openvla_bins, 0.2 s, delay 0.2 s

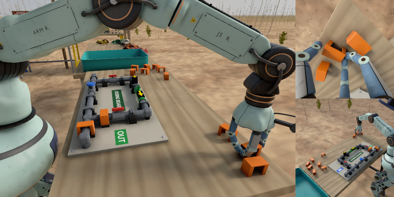R 270 144 490, 0 90 43, -94 15 -31, 41, tips 0 -70 147, 7 4 147, -7 4 147. Base. Camera 1197, -1 -90 -43

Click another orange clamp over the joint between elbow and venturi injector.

128 127 127 128 128 128 33 128 134 128 122 125 124 134 124 124 128 128 128
